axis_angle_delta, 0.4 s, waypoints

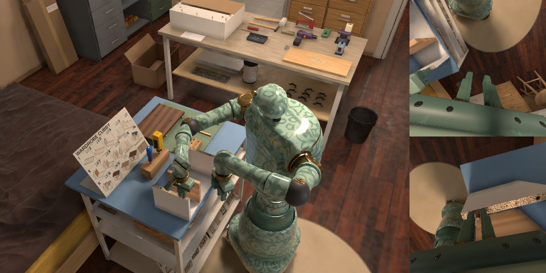R 534 -37 194, 1 0 -100, 58 -82 1, 13. L 432 154 353, 3 1 -100, 2 100 1, 22. Base. Camera 899 946 1562, -32 -65 -69, -90 44 0

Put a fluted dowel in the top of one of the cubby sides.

right position: 0.0 0.0 0.9; rotation: 0.52 -0.75 -0.40 0.1; gripper: 1.3
left position: 0.0 0.0 0.0
base: 0.0 0.0 0.0
